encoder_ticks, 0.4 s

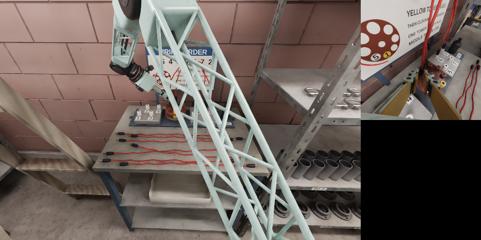R joints -21 42 85 -49 64 117, 924 91 146, 23 -64 -74, -94 -35 0, 15. Torso joints 28. Base. Head -12 37. Camera 65 192 612, 78 -17 -60, -21 -98 0
1814,2529,3019,1489,2771,3383,15,28,0,0,2048,1910,2467

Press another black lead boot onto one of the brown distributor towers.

1815,2535,3020,1489,2767,3386,0,28,0,0,2048,1910,2467
